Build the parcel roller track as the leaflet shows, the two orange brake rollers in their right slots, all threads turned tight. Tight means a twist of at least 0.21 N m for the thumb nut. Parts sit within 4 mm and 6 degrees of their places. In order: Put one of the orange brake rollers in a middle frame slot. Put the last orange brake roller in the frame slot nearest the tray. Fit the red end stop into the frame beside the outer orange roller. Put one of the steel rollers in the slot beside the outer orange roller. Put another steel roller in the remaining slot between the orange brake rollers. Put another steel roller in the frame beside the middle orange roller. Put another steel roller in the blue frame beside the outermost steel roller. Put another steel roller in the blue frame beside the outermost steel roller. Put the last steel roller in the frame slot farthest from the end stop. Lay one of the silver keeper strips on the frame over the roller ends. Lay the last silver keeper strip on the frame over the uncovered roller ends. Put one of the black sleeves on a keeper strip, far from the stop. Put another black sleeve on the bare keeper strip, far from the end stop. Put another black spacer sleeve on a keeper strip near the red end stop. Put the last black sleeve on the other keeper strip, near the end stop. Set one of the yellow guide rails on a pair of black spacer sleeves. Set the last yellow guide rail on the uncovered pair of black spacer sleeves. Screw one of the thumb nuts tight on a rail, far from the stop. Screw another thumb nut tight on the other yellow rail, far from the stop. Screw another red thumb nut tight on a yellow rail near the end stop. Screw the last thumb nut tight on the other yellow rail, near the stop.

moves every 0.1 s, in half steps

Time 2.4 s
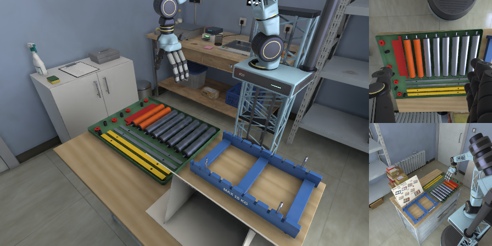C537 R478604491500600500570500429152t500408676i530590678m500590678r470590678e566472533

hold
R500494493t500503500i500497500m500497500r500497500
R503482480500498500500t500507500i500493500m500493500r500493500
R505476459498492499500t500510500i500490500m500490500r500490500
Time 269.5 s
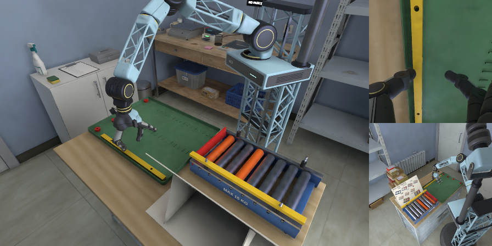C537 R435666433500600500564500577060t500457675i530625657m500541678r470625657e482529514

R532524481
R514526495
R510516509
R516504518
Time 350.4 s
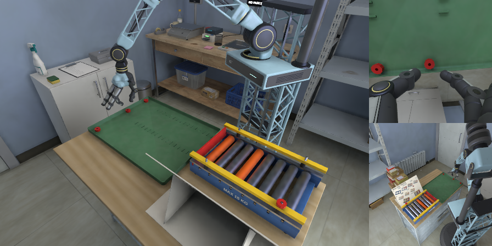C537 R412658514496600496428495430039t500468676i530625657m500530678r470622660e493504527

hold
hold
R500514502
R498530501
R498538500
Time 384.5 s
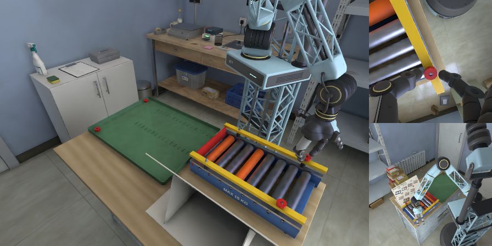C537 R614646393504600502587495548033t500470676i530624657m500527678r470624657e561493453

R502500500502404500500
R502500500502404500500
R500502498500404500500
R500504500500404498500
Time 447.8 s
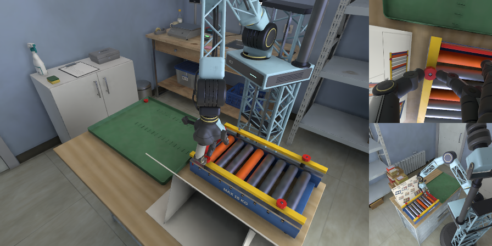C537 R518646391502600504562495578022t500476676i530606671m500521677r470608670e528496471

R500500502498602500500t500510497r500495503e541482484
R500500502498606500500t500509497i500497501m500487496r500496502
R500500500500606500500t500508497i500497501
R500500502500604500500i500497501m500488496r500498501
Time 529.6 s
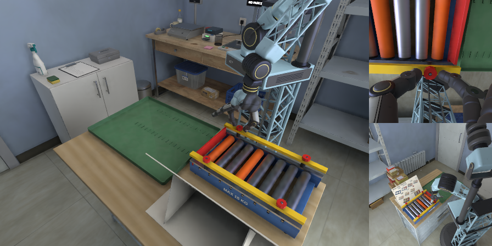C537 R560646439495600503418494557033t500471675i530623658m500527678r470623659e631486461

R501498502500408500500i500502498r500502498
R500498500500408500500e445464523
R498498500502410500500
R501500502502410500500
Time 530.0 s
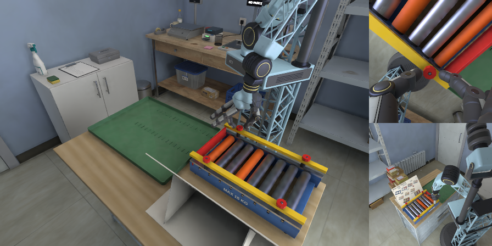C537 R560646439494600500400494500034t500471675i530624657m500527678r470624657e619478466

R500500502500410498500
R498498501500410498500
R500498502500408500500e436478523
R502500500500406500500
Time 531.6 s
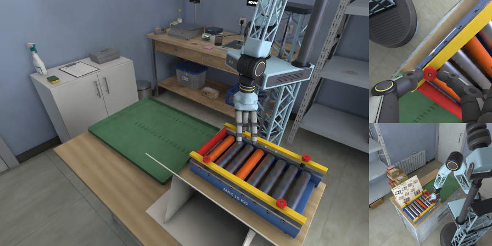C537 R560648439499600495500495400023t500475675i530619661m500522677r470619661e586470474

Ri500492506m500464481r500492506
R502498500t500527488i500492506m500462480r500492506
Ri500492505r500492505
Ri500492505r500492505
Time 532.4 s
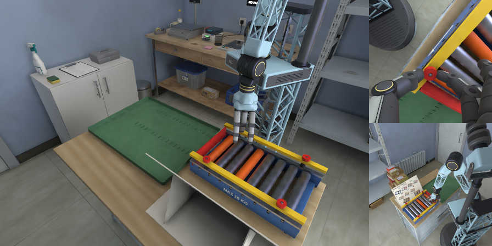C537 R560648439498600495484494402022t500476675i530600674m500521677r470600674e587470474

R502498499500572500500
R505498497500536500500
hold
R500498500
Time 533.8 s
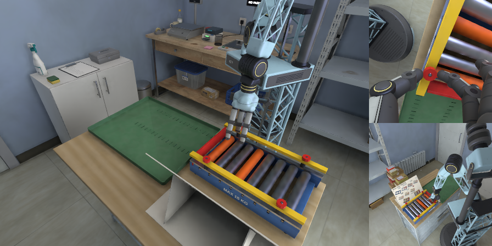C537 R560648439497600495462494408028t500473675i530597675m500524677r470599675e594471472

R501500502500430500500
R499498504500426500500t500501501i500527482m500499501r500526482
R498498501500462500500t500505501m500497501
Rt500509501m500501501
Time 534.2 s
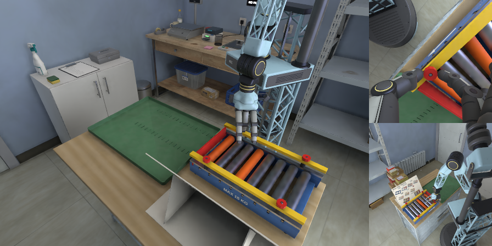C537 R560647439499600494501494400027t500474676i530620660m500524678r470621661e586470475

Rt500507497i500505497m500486495r500504496
R500500500500500500500t500517492i500496503m500471487r500495504
Rt500524488i500492506m500459479r500492506
Ri500492506m500461480r500492506
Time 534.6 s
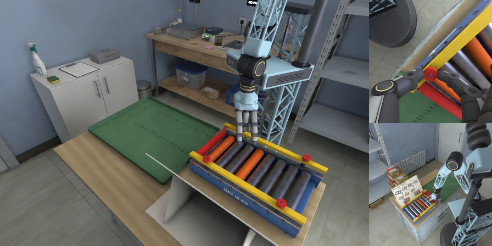C537 R560648439499600495501495400023t500476675i530617662m500522677r470617663e586470474

Rt500526489i500492506m500460480r500492506
Ri500492505r500492505
Ri500492505r500492505
Ri500492505r500492505
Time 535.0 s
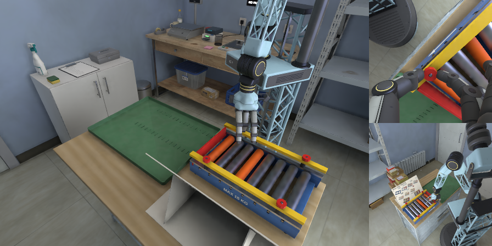C537 R560648439499600495501495400023t500476675i530608669m500522677r470608669e586470474

R500498500500524500500i500492504r500492505
R500498500500568500500i500492504r500492505
R502498500500578500500i500493504r500491504e551506484
R502498500500544500500
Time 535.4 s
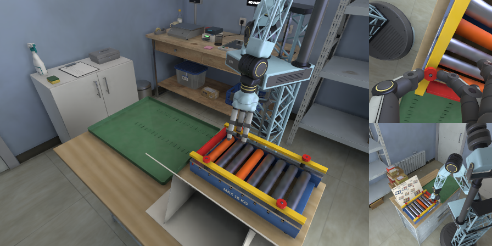C537 R561648439497600495461495408023t500476675i530599674m500522677r470597675e592471472

Ri500496503r500496502
Ri500496502
hold
hold
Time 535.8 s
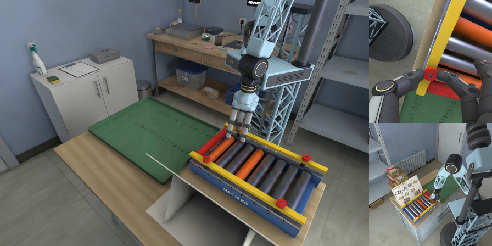C537 R560648439497600496460495408023t500476675i530595676m500522677r470595676e593471472

R500500500498544500500
R500500500498584500500e560514482
R502498499500566500500
R505498497500528502500
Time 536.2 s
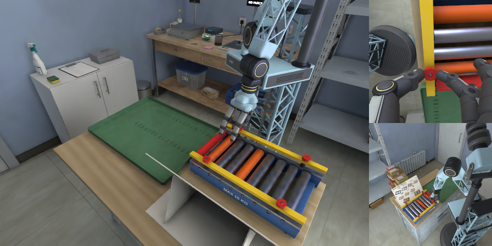C537 R560648439495600497427494432021t500477675i530595676m500521677r470595676e601473470

hold
hold
Rt500522491m500467484
Rt500509497m500485495
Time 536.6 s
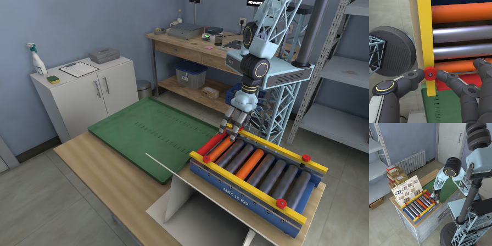C537 R560648439495600496426494433021t500477675i530595676m500521677r470595676e602473469

Rt500499500m500499500
Rm500501500
Rt500499500
hold
Rt500498500m500501500
Rt500497499m500502499
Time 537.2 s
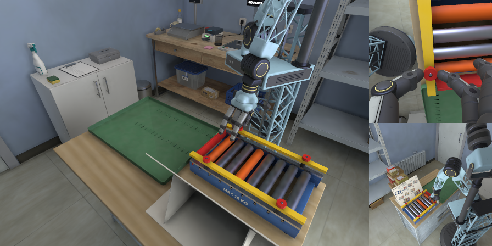C537 R561647439495600496426494433027t500474675i530595676m500524678r470595676e603473470

hold
Rt500499500
R500500500500498498500t500499501i500514493m500502501r500513493
R500500500500466498500t500499501i500517491r500519489
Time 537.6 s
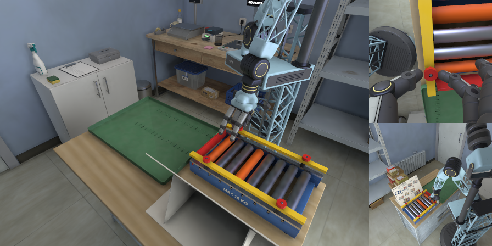C537 R561648439496600496429494430031t500472675i530602673m500526678r470601673e602473470

R500500502502426500500t500499501i500517490r500523485
R500500502500404500500i500516489m500501500r500516489
R500500500500396500500i500513490r500511491
R498498500500416500500t500503500i500510492m500496500r500507494
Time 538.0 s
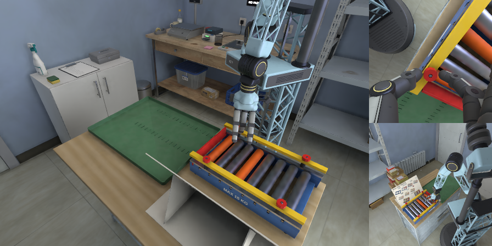C537 R560648439498600495492494401033t500471676i530621660m500527678r470622660e589470473

R500498502500460498500t500506500m500493500
Rt500509500m500490500r500502498
R500500500500502500500t500504500i500501499m500499500
Rt500503499m500493498r500500501
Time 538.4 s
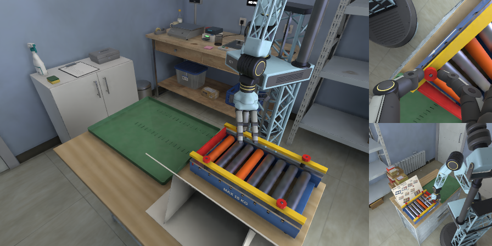C537 R561647439499600495501495400025t500476676i530624657m500523679r470624657e586470475

Rt500514494i500495504m500476490r500495504
Rt500523489i500493506m500462481r500493506
R500500500t500527488i500492506m500459478r500490509
Rt500527488i500492506m500458478r500493505
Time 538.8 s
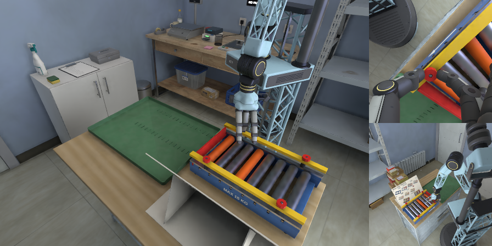C537 R561648439499600495500495400021t500477675i530617663m500521678r470614666e586470474

Ri500492506r500495503
Ri500492505r500494504
Ri500492505m500459478r500492505
Ri500492505r500492505
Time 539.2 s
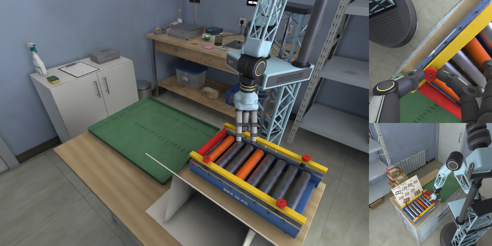C537 R561648439499600495500495400021t500477675i530607670m500521678r470606671e586470474

R500498500500524500500i500492505
R500498500500566500500i500492505r500496502e545506487
R500498500500576500500i500493503
R500498500500544500500r500497501
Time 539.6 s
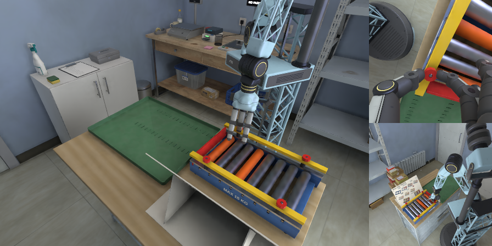C537 R561648439497600495462495408021t500477675i530598675m500521678r470601674e592471472

Ri500497501r500497501
Ri500498501r500497501
Rr500496502
R500500502500520500500
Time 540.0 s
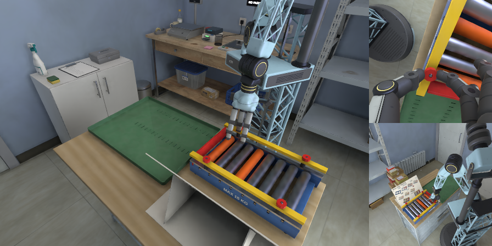C537 R561648439497600495459495409021t500477675i530595676m500521678r470597676e593471472

R500500502500562500500e547508487
R500498500500580502500
R502498500500552502500
hold
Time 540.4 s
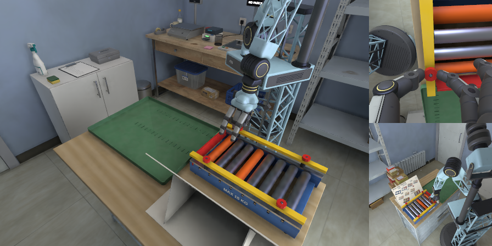C537 R561648439495600497427494432021t500477675i530595676m500522678r470595676e602473470

hold
hold
Rt500518493m500471487
Rt500504499m500493498
Rt500499500m500500501
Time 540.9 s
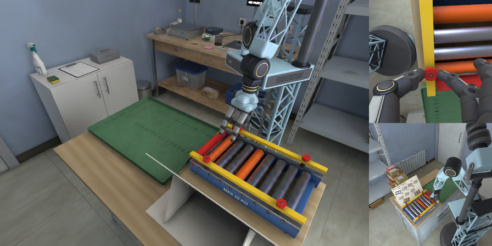C537 R561648439495600497427494432023t500477675i530595676m500522678r470595676e602473470

Rm500500499
Rt500499499m500500499
hold
Rt500497500m500501500
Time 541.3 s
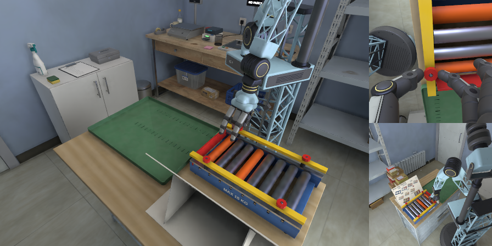C537 R561647439495600497426494433028t500474675i530595676m500525678r470595676e602473470

Rt500497500m500502500
R500494500
R500480502t500499500m500501500
R500470502i500512494r500512493
R500480502i500517491r500517491
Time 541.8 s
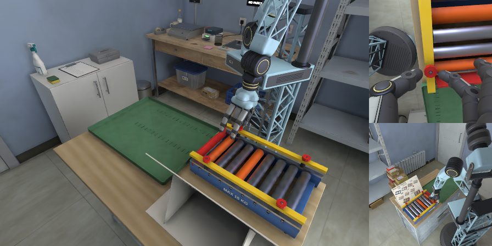C537 R561644440495600497426494433031t500472675i530597675m500526678r470597675e605471473

R500494498i500520488r500523486e490494508
Rt500499501i500516489r500516489e480494505
R498496500t500498501i500513490m500502500r500509493
R500472492t500495501m500505500r500505496
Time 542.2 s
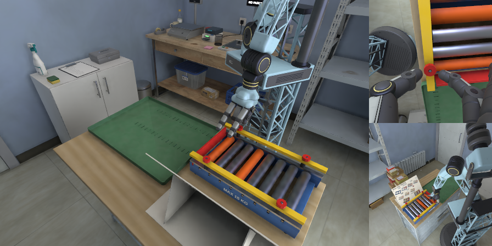C537 R560643439495600497426494433032t500471676i530619662m500527678r470619662e603469474

R503444480500500498500t500492500i500505496m500508500r500505496
R506424467503500497500t500489500m500510500r500505496
R505418456503500495500t500488500i500501499m500511500e519476548
R504422453503500495500t500488500m500512500e492476548
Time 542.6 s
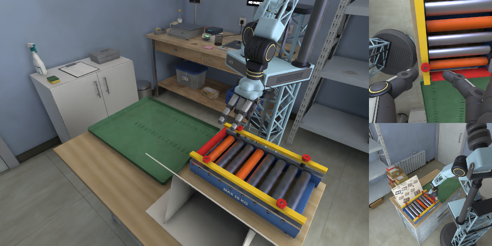C537 R562628432497600498426496433053t500461676i530624658m500537678r470623658e608464484

R502432461505500497500t500491500r500502498e480478540
R502446469i500502498e485486527
R504462476502500499500e494492515
R501480486i500503497e499498506
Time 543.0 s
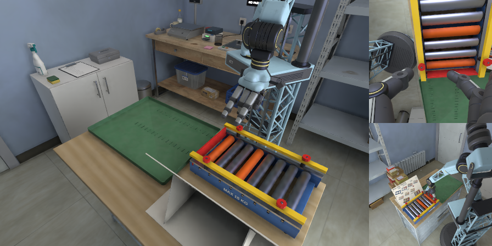C537 R562616426499600500426499433069t500453676i530622659m500545678r470623659e605461491

R499494496500500498500e500500502
hold
R500500502
hold
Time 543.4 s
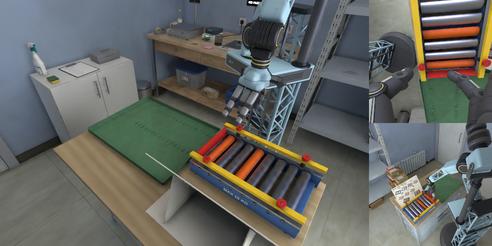C537 R562615425500600500426500433069t500453676i530622659m500545678r470623659e605461491

hold
hold
hold
hold
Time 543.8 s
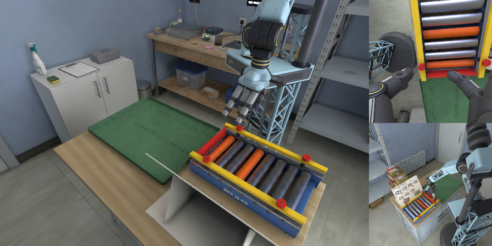C537 R562615425500600500426500433069t500453676i530622659m500545678r470623659e605461491

hold
hold
hold
hold
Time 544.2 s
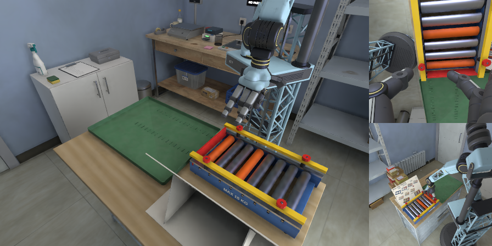C537 R562615425500600500426500433069t500453676i530622659m500545678r470623659e605461491

done
